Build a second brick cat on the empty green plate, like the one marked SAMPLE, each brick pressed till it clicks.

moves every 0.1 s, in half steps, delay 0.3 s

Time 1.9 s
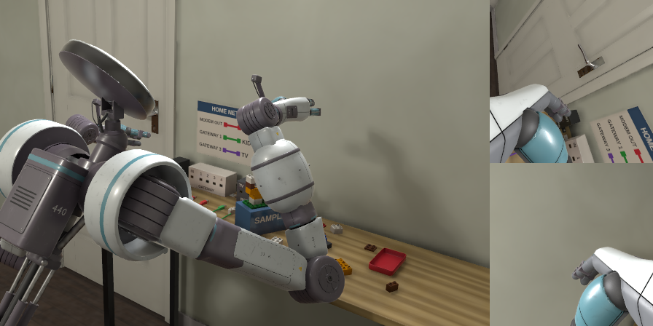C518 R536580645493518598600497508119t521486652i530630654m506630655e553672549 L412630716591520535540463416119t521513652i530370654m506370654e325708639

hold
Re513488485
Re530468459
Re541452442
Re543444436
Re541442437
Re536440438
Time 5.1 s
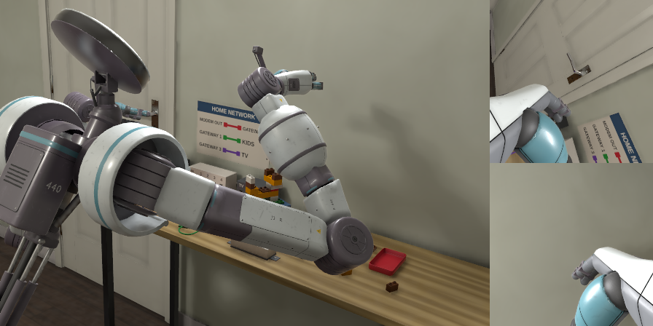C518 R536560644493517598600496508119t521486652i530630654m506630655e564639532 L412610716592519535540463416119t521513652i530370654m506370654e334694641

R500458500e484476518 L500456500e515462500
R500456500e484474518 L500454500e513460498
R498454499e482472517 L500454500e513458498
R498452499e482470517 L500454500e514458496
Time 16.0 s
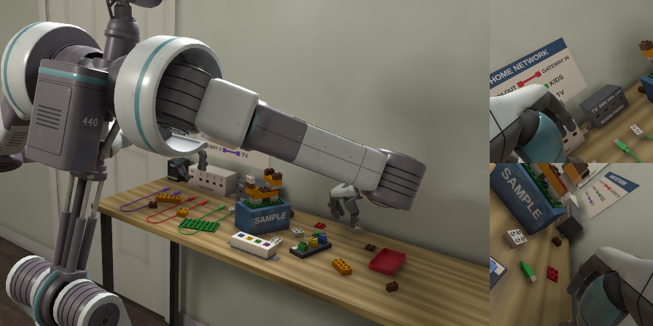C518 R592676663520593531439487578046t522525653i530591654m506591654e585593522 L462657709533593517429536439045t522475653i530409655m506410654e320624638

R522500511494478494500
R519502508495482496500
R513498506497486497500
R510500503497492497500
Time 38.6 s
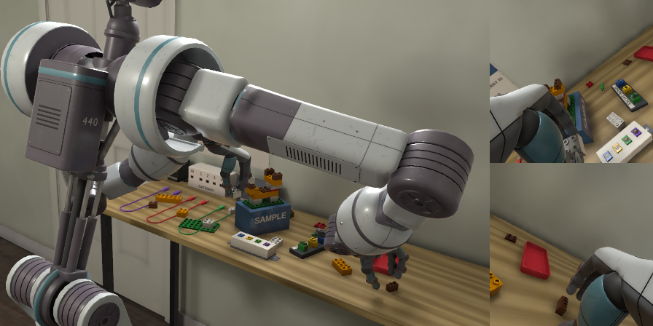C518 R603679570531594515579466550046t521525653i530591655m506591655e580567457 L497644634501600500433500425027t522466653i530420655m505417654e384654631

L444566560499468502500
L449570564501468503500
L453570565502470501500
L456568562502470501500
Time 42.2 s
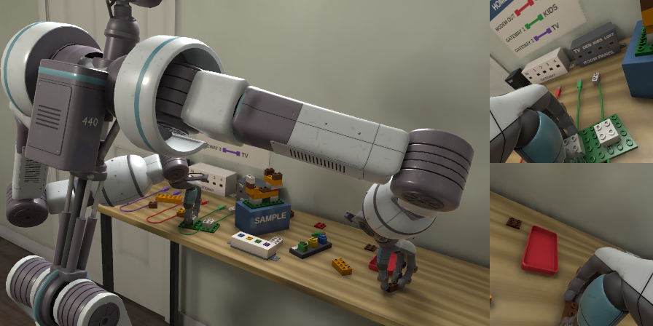C518 R610685576500600500585500553028t521530654i530578655m506579655e583568464 L463683665501600501482501402027t522466653i530420654m505417654e347655614

Rt501511498i500492498m500497499 L500506500t501481495i499513496m501507498
L500510500t501480494
Ri499491498 L500514500501500496500m500507498
L498520499502500494500
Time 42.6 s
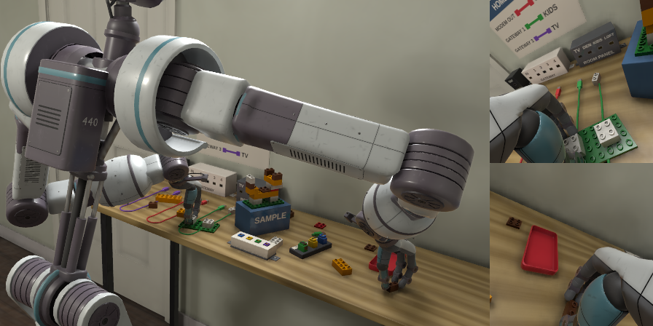C518 R610685576500600500585500553026t522533653i530579655m506580654e583568464 L463683665501600501482501402027t522466653i529420654m506417654e347655614

Rt501512497 L496522499500500494500
L498520499500500494500
Ri500491497 L498520499
Rm500496499 L498520499
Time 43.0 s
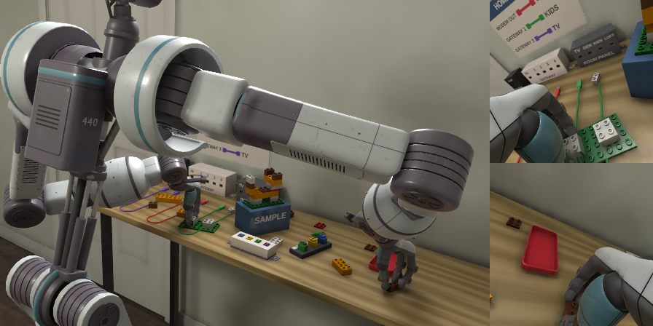C518 R610685576500600500585500553026t521533653i530578655m506580654e583568464 L463684665504600502482503402026t522466652i529420654m506418654e346655612

Rt501513497i500490497
hold
R501498503 Lt501485497i500510498m500506499
R501484504 L500510500t500495499i500503499m500502499
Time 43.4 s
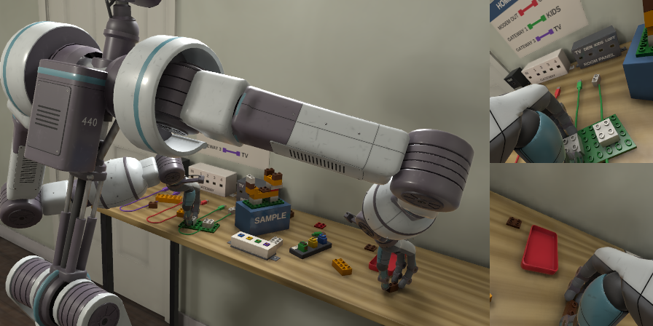C518 R610685576500600500585500553025t522533653i530578655m506580654e583568464 L463684665507600502482504402026t521466652i529420654m506418654e344655611

R496472505500502500500t501514497i499491498m500494498 L500502500500500500500t500501500i500499500m500499500
R478468516500506500500t499512497i500497499m501491496 L500502500
R456472528500512500500t498510498i500496499 Lt500501500
R437476541500516500500m501490497e513508540 Li500499500m500499500
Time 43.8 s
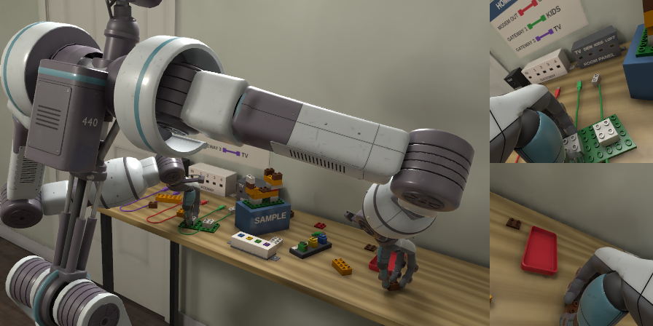C518 R610683576500600500585500553018t523537652i530570653m505582655e583567463 L463684665506600502482503402028t521466652i529419654m506417654e344655611

R426482548497520501500 L499498502t500503500i500497500m500497500
R426484550498520499500t498511497 L499484502t500503500i500497500m500496500e501494511
R427488544498518499500 L496466505502500501500t500501500i500499500m500499500e499492516
R440490538500516500500 L484458524511500499500t500504500i500495500m500497500e483486516
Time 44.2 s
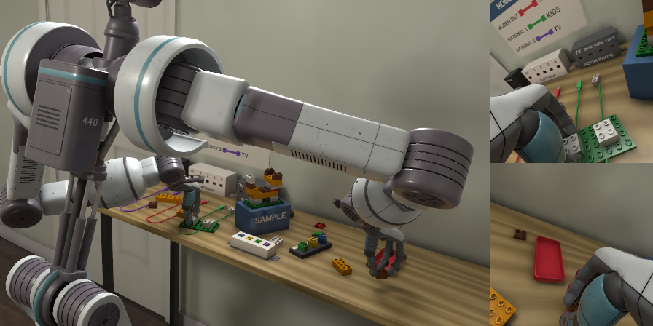C518 R600677582500600501589500545017t523537653i530568652m505581655e584568466 L463684665507600502482504402031t521468652i529418654m506415654e344655611

R451492529499512502500 L465462546520498496500t500504500i500494500m500496500e458478512
R464496520497508501500 L448476566526496496500i501494500e439468508
R476496516498506499500 L440482578529496494500t500503500e429462505
R489496509500504500500 L437490587527496494500t500502501e431458506
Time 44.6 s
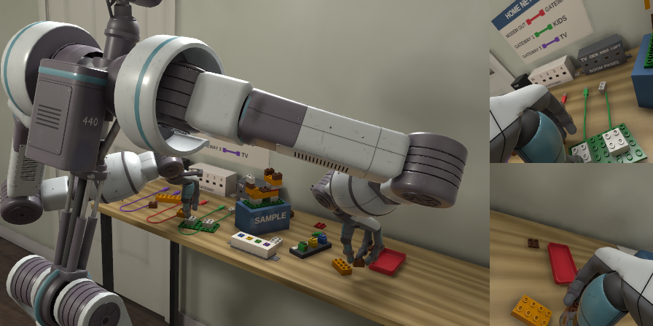C518 R587675591500600500594500533016t523538653i530567652m505581655e587572477 L461677669507599508482509402039t521472652i529413654m506412654e343654614

R495502503 L437502587522496496500e436460505
L440504586516496497500e445460508
Rt497510497i500499500m501489496 L444504579511498497500e455464511
L451510569e465470512
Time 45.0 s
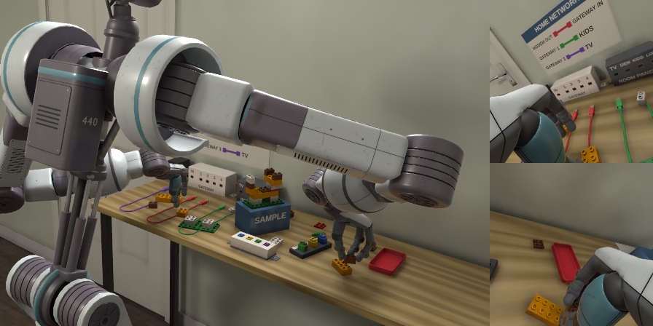C518 R582674593500600500596500529016t523538653i530567652m505581655e587574482 L449674686510596526486528405046t521475653i530409654m506409654e330646615

L461510557503498499500e476476511
L472502544
L482506526
L490504512
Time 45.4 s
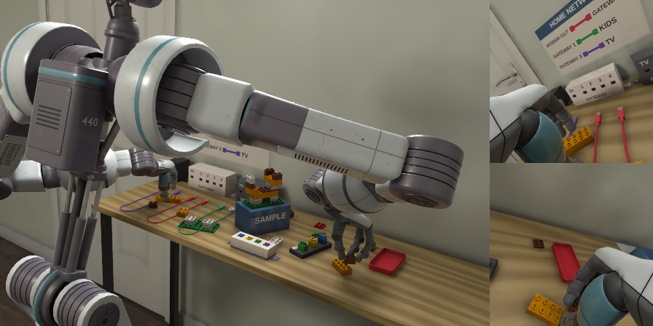C518 R582674593500600500596500529017t523537653i530567653m506581655e588575482 L438675702511594532487534407046t521476653i530409654m506409654e320639618

hold
hold
hold
hold
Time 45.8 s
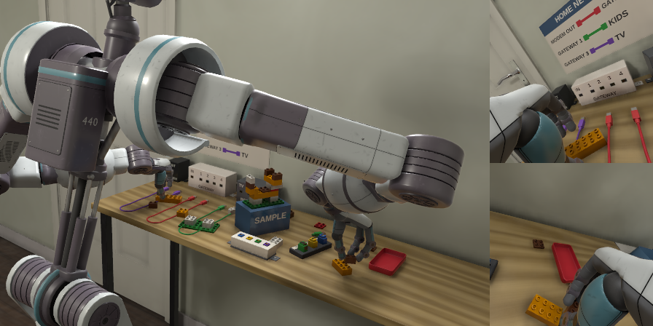C518 R583674593500600500596500530017t523537653i530567653m506581655e587574482 L434676707511594533488534407046t521476653i530409654m506409654e318636619

Rt496511497 L500500500
R500502500500498500500 L501502504497500501500
R497504501501494498500t496508498i500501500 L503504509491498501500
R497504501501492498500t497506498i500503501m501490496 L507506517484498505500
R497506503501490498500 L509508526477496507500
R497506501501490498500t497504499m501492497 L511510531472496508500
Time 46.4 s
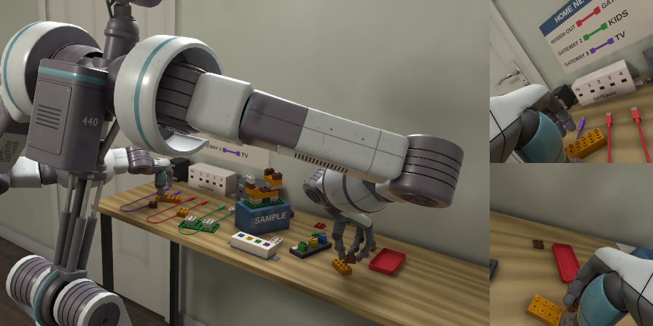C518 R583674593500600500595500530017t522537653i530567653m506581655e587574482 L435676707511594532488534407046t521476653i530409654m506409654e318636619

R497506503501490498500t498504499m500494498 L511512531472496510500
R497504501501490498500 L510510528474498509500
R497504501500490500500t499505499 L509508524477498507500e534494540
R497506501500490500500 L505512516484498505500
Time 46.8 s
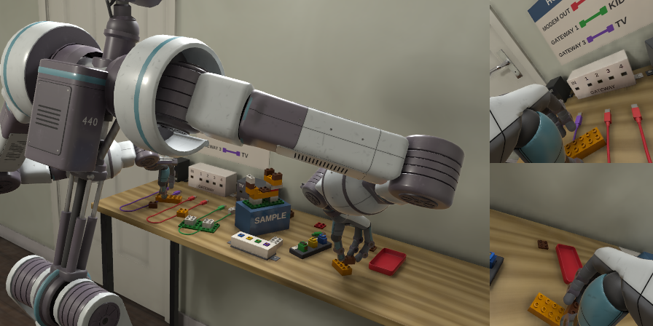C518 R582675594501600500593499536020t521535653i530570653m506581655e587574481 L436678711506598518489519402046t521476653i530409654m506409654e324636627

R497504503501490498500 L503518509491500503500
R497506501501492498500 L501524504496500501500t501499500
R497504501501492498500 L501524503t501495499i500502500m500501500
R497504501501490498500 L500520500t500498500i500501500
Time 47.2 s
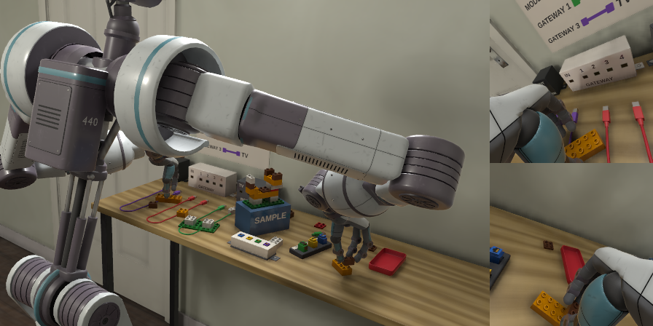C518 R582676594502600500590498543020t520534653i530570653m506581655e587574480 L438680716501600502490502401046t521476653i530409654m506409654e331635635

R497504501501490498500 L500512500t500496500i500504500m500504500
R497504501501490498500 L500504500500500500500t500497500i500504500m500504500
R497504501501490498500 Lt500496500i500504500m500504500
R497506503501490498500 Lt500496500i500504500m500504500
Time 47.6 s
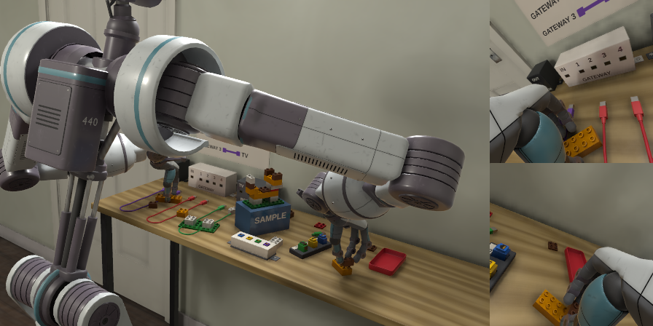C518 R581677595504600501587496549020t520534653i530570653m506580655e587575480 L438685716500600500490500400042t522473653i530410654m506409654e333637634

R497504501500492500500 Li500504500m500504500
R497504501500494500500t500506499 Lt500496500i500504500m500504500
R500504500 Lt500496500i500504500m500504500
R500508500 Lt500501500i500499500m500504500
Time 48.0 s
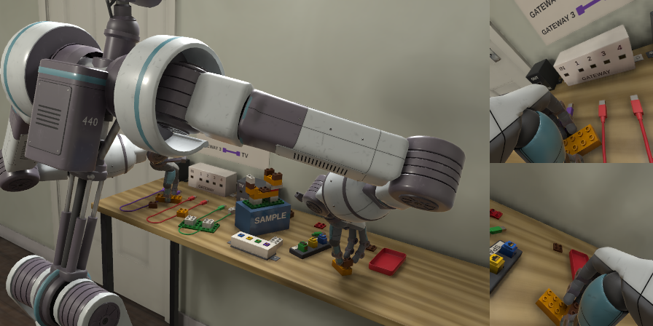C518 R581678595505600501583495555020t520534653i530570653m506580655e587575479 L438685716500600500490500400034t522469653i530415654m506414654e333637634

R500508500 Lt500496499i500502500m500501500
R500506500 Lt500490497i500506498m500501499
Lt501485496i500509497m500502498
Rt500507498i500499499m501493497 Li500508498m500504498
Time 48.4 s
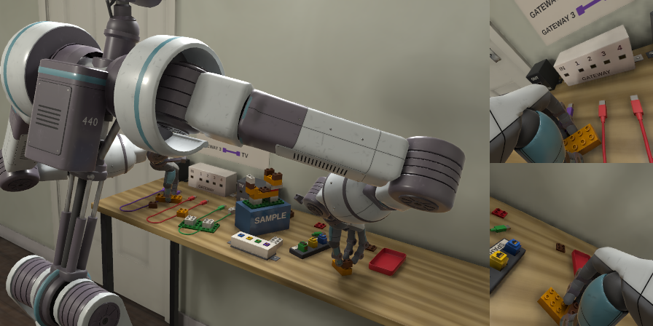C518 R580679595505600501582495557020t521535653i530570653m506581655e587575479 L438685716500600500490500400029t522467654i530417655m506418655e333637634

Rt500509498i500498499 Lt501487497i499508498
Rt500510498i500498499m500492497 Lm501505499
R500502500t500512497i500497499m500491497 Li500509498
R500498500
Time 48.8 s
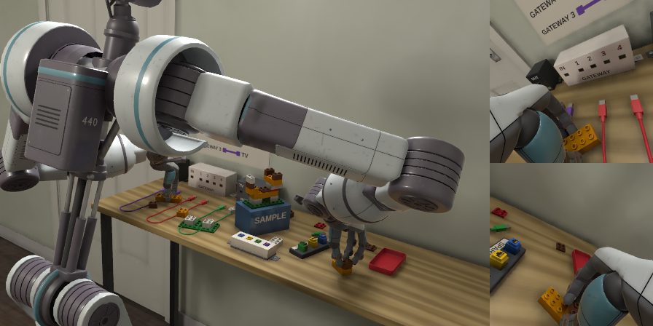C518 R580679595505600501582495557019t521535653i530570653m506581655e587575479 L438686716500600500490500400027t521465653i530418654m505418654e333637634

R501496503500504500500
R501494504500508500500t499509498i499500500
R501496504500510500500t499506499i500501501m501491497
R499502502
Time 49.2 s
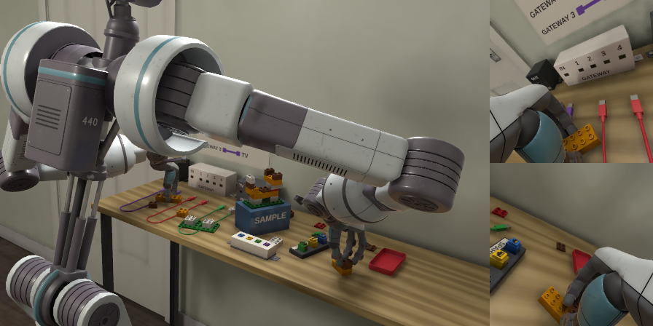C518 R580679595505600501582495557017t522537653i530567652m505581655e586575479 L438686716500600500490500400027t521465653i530418654m506418654e333637634

R500506500i500501500
R500506500t498508498m501492497
R500506500
hold
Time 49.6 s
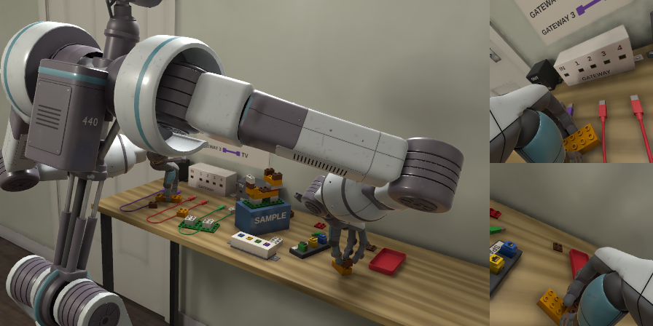C518 R580678596505600501585495553018t522536653i530567653m506580655e587576480 L438685716500600500490500400027t521465653i530418654m506418654e333637634

hold
R500502500t499509498i500499500m500492497
Rt499511498i500498500m500491497
R500504500t499514496i500496499m500490496
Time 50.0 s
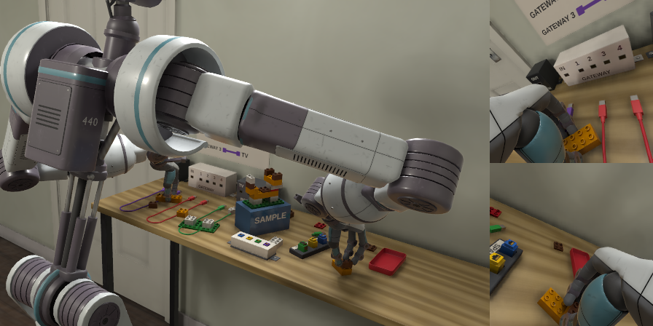C518 R580679596505600501585495553018t522536653i530568652m506581655e587576480 L438685716500600500490500400027t521465653i530418654m506418654e333637634

R500508500
R500510500t499515496i500496499m501488496
R500512500
R502514501 Lt502487497
R502514501
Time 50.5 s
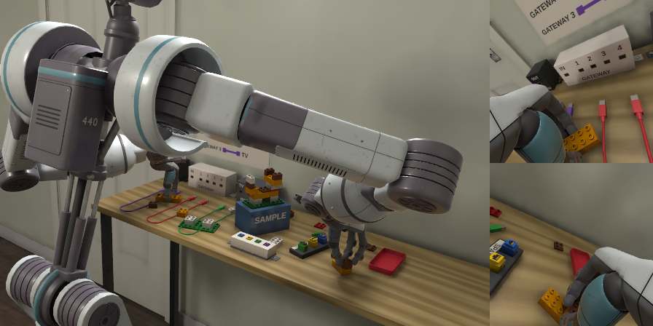C518 R580680596505600501585495553016t522537653i530566652m505581655e587576481 L438685716500600500490500400027t521465653i530418654m506418654e333637634

hold
hold
hold
R500508500t499511497i500499499m501491497 L502482501
